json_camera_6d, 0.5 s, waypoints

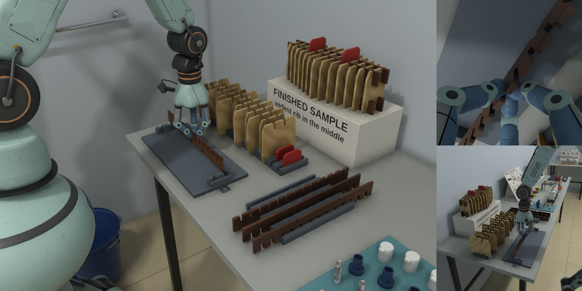R -66 -35 1049, 3 86 51, 85 -28 43, 0, tips 0 -11 145, 4 4 145, -6 4 144. Base. Camera 579, -5 -86 -52
{"arm": {"position": [-0.066, -0.035, 1.049], "rotation": [-0.518, -0.419, 0.746, 0.855, -0.284, 0.434], "gripper": 0.000, "thumb": [0.000, -0.011, 0.145], "index": [0.004, 0.004, 0.145], "middle": [-0.006, 0.004, 0.144]}, "base": [0.000, 0.000, 0.000]}

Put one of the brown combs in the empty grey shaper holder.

{"arm": {"position": [-0.064, -0.026, 1.061], "rotation": [-0.540, -0.441, 0.717, 0.842, -0.298, 0.450], "gripper": 0.025, "thumb": [0.000, 0.012, 0.130], "index": [-0.023, -0.013, 0.120], "middle": [0.020, -0.012, 0.121]}, "base": [0.000, 0.000, 0.000]}
